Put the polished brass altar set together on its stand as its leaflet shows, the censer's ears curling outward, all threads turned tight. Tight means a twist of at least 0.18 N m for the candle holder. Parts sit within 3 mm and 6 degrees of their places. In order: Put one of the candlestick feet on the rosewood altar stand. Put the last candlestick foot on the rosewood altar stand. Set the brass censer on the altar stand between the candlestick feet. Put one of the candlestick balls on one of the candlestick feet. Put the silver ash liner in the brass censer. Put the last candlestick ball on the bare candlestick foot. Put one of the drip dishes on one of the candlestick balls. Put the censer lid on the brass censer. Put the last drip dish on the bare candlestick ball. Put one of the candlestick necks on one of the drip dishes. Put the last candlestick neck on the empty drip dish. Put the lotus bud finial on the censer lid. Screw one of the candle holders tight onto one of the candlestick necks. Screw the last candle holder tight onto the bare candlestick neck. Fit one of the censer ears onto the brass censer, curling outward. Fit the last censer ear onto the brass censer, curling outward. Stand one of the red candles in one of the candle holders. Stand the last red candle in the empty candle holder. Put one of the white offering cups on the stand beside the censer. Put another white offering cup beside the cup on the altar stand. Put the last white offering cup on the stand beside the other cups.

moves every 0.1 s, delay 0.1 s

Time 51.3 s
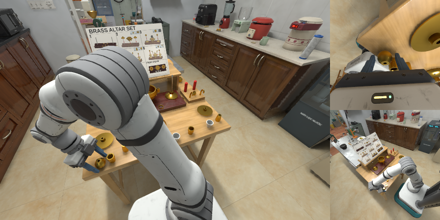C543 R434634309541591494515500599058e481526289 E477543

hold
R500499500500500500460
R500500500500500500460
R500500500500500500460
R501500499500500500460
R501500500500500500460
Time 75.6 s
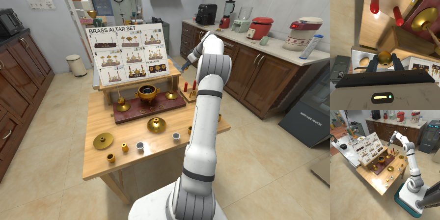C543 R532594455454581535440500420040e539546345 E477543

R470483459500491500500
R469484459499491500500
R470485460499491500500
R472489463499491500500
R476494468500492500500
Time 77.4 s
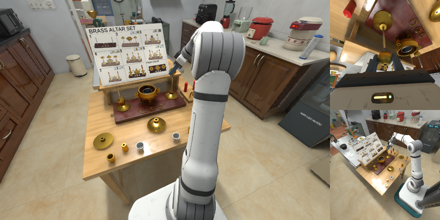C543 R510587425447582523460500408040e529527320 E477543

R500504500
R500504500
R500505500
R500505500
hold
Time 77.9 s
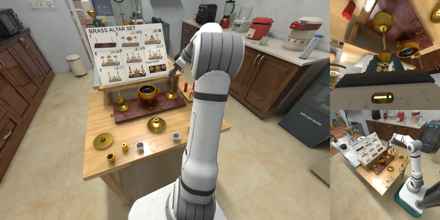C543 R510590425447582523460500408040e529527321 E477543

hold
hold
R500508499
R500518499
R500526500
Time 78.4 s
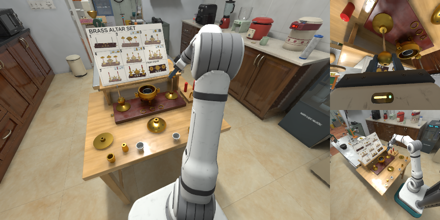C543 R510593425447582523460500408040e529527321 E477543

R501530500
R500532500
R500531500
R500529500
R501525499
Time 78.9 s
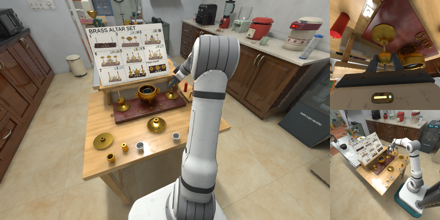C543 R510610425447582523460500408040e530529325 E477543

R500519499
R500514500500500500514
R500508500
hold
hold
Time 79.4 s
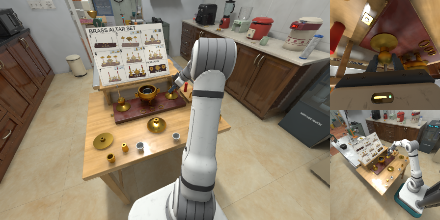C543 R510618425447582523460500408045e530531328 E477543

hold
hold
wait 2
R504493498
R509485496
R513480494500499500500
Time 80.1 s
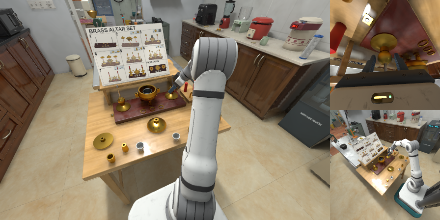C543 R511616425447582523460500408054e530531327 E477543

R517481491499496498497
R526485485498488494500
R535490477497480489500
R542497472497476486497
R545502469497475485493
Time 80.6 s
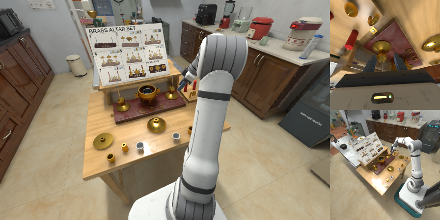C543 R525608417454588511480501402048e533529324 E477543

R548505469498474485500
R548507470500474485500
R546509471502474484500
R543512473503473484495
R539518477504473485500
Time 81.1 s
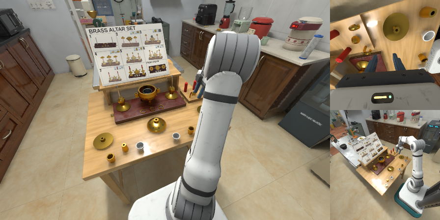C543 R550612401479598496527502404040e537527319 E477543

R533523482506475486500
R522524489505481489500
R511521495503487493500
R504513499502493497500
hold
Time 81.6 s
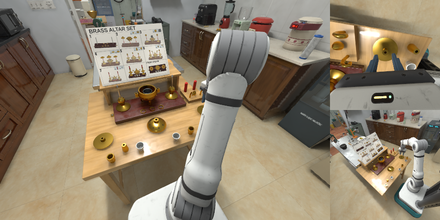C543 R562623395499600500559501419039e537525314 E477543

hold
hold
hold
R500505500
R500512500
R500517500
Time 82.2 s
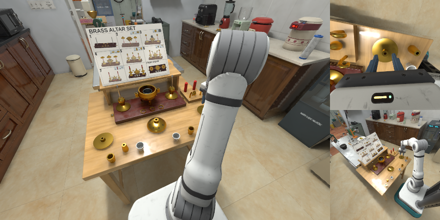C543 R562624395499600501559501419039e537525315 E477543

R500518499
R500516500
R500513500
R500507500
hold
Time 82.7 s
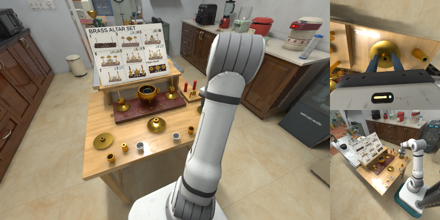C543 R562633395499600501559501419039e538527318 E477543

hold
R500500500500500500461
hold
hold
hold
hold
